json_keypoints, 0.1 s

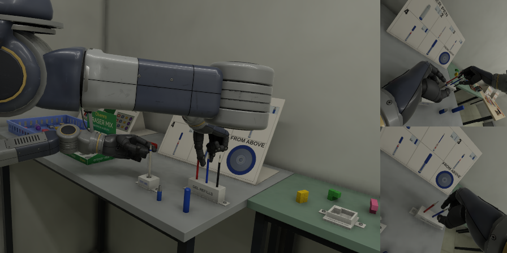R 607 -141 968, 11 0 -99, 99 1 11, 8, tips 15 30 124, 15 63 125, 6 44 74, -10 40 66, -21 39 60. L 529 11 970, 13 -99 -9, -99 -14 7, 9, tips 15 -30 124, 15 -64 125, 6 -44 74, -10 -40 66, -21 -39 60. Base. Camera -84 -656 1248, 75 63 -22, 66 -75 8
{"right": {"points": [594.1, -141.2, 1087.7, 593.3, -141.3, 966.9, 621.2, -141.0, 970.0], "thumb": [14.8, 30.3, 124.3], "index": [15.4, 63.0, 125.3], "middle": [6.3, 43.8, 74.5], "ring": [-10.1, 40.2, 66.3], "little": [-21.4, 39.2, 59.9]}, "left": {"points": [513.1, 129.3, 980.7, 514.5, 8.8, 971.2, 543.2, 12.7, 969.2], "thumb": [15.1, -29.8, 123.9], "index": [15.1, -63.9, 125.2], "middle": [6.4, -43.6, 74.0], "ring": [-9.7, -40.1, 66.0], "little": [-21.2, -38.9, 59.6]}, "base": [0.0, 0.0, 0.000]}

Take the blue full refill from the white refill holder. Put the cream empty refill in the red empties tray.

{"right": {"points": [594.2, -141.2, 1088.0, 595.6, -141.3, 967.4, 619.1, -141.1, 970.0], "thumb": [14.7, 35.3, 124.3], "index": [15.4, 59.0, 125.3], "middle": [5.7, 43.6, 74.2], "ring": [-10.1, 40.2, 66.8], "little": [-21.1, 39.3, 59.9]}, "left": {"points": [513.1, 129.2, 980.7, 515.9, 8.9, 971.1, 541.7, 12.5, 969.3], "thumb": [15.1, -32.8, 123.9], "index": [15.1, -60.9, 125.2], "middle": [6.4, -43.5, 74.0], "ring": [-9.8, -40.1, 66.1], "little": [-20.6, -39.0, 59.7]}}
